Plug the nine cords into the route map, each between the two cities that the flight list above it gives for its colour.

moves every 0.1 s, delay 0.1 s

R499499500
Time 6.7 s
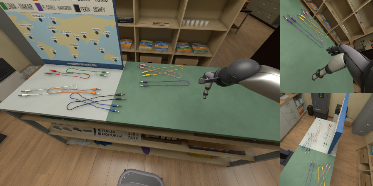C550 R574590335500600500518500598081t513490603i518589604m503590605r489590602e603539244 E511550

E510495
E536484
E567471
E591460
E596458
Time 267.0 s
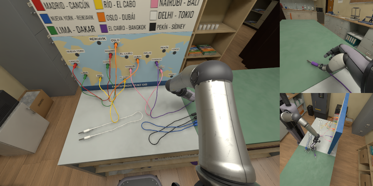C548 R585629361546573551573501432015t512520604i513560605m505537563r492534555e548544304 E494549

R505517502
hold
hold
hold
hold
R506502503
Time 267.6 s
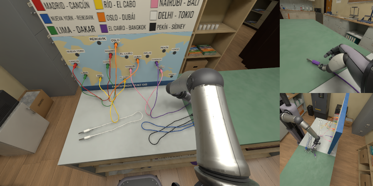C548 R588637362549572549571500430015t512520604i513560605m505537563r492534555e548552307 E494549

R512505507
R516510509
R516515509
R512518507
R507520505t500502500i500498500
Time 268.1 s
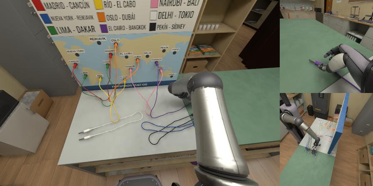C548 R592640365549572549571500430015t512520604i513560605m505537563r492534555e550557308 E494549

R503519502t501504499i501496499m500500499
R501516500t500502500i500498500m500500499
R500510499t500504499i500496499
R500505499t501509498i501492498m500500498r500500498
Rt500501500i500499500m500500501r500501500
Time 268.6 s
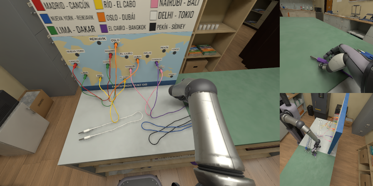C548 R594646366549572549571500430012t513523604i513557605m505537562r492534555e551564309 E494549

Rt500504499i500497499m500500499r500500499
Rt500507498i501493498m500500497r500500498
Rt500510497i501489497m500500497
Rt500510497m500500497r500500498
Rt500511497i501490497m500500497r500500498
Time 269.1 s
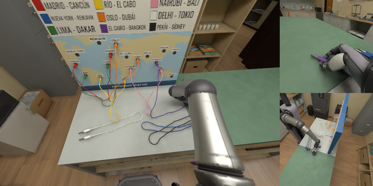C548 R595647366549572550571500430003t514528603i514551604m505537559r492534553e551564309 E494549

Ri502490497r500500498
Rt500512497m500500497r500500498
Ri502489497r500500498
hold
R499499499t500512496i501487496m500501498r500501498
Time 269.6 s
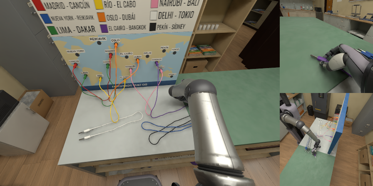C548 R595647366549572550571500430003t514529603i514551604m505537555r492534550e551564309 E494549

R500494499e497494499
R499487499
R498475499t500510497i502489496r500501499
R493463497500499502500t500505499i501493498r500501499
R480457492500494508500t500504499i501495498
